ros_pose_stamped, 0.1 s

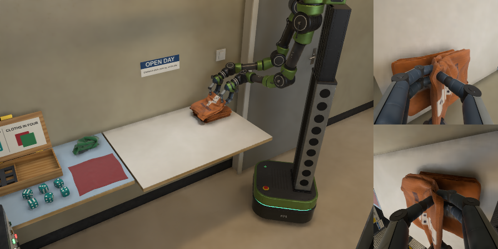R 621 -65 930, 36 32 -88, -59 -65 -48, 2, tips 0 -9 142, 12 10 144, -12 11 145. L 523 43 930, 36 33 -87, 74 48 48, 2, tips 0 8 141, 12 -11 145, -12 -11 144. Base. Camera 380 2092 1981, 17 -84 -52, -98 -19 -1
right_pose: {position: {x: 0.6212, y: -0.0646, z: 0.9299}, orientation: {x: -0.900, y: 0.357, z: -0.111, w: 0.223}}
right_gripper: {position: 0.0024}
right_thumb: {thumb_x: 0.0000, thumb_y: -0.0090, thumb_z: 0.1415}
right_index: {index_x: 0.0115, index_y: 0.0096, index_z: 0.1438}
right_middle: {middle_x: -0.0115, middle_y: 0.0114, middle_z: 0.1446}
left_pose: {position: {x: 0.5228, y: 0.0432, z: 0.9296}, orientation: {x: 0.453, y: 0.856, z: 0.236, w: 0.084}}
left_gripper: {position: 0.0020}
left_thumb: {thumb_x: 0.0000, thumb_y: 0.0083, thumb_z: 0.1415}
left_index: {index_x: 0.0115, index_y: -0.0109, index_z: 0.1446}
left_middle: {middle_x: -0.0115, middle_y: -0.0107, middle_z: 0.1442}
base: {forward: 0.0000, left: 0.0000, turn_left: 0.000}

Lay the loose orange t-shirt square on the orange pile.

right_pose: {position: {x: 0.6093, y: -0.0756, z: 0.9156}, orientation: {x: -0.899, y: 0.357, z: -0.111, w: 0.227}}
right_gripper: {position: 0.0000}
right_thumb: {thumb_x: 0.0000, thumb_y: 0.0127, thumb_z: 0.1289}
right_index: {index_x: 0.0115, index_y: -0.0082, index_z: 0.1352}
right_middle: {middle_x: -0.0115, middle_y: -0.0081, middle_z: 0.1355}
left_pose: {position: {x: 0.5104, y: 0.0323, z: 0.9150}, orientation: {x: 0.452, y: 0.855, z: 0.239, w: 0.087}}
left_gripper: {position: 0.0000}
left_thumb: {thumb_x: 0.0000, thumb_y: -0.0132, thumb_z: 0.1293}
left_index: {index_x: 0.0115, index_y: 0.0085, index_z: 0.1355}
left_middle: {middle_x: -0.0115, middle_y: 0.0079, middle_z: 0.1352}
base: {forward: 0.0000, left: 0.0001, turn_left: 0.000}
